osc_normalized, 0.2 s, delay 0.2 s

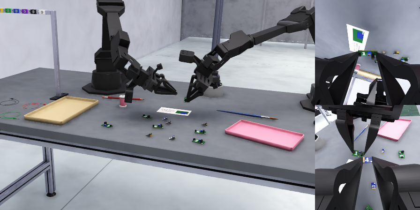R 375 -107 101, -30 80 -53, 95 29 -10, 17. L 332 -58 77, -13 -54 -83, 98 7 -20, 34. Camera 1492 97 413, -93 -21 -30, -23 97 2

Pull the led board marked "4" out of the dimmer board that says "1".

[0.179, -0.224, -0.148, -0.090, -0.336, 0.089, 0.79, 0.090, 0.016, -0.147, -0.056, -0.114, -0.177, 0.28]
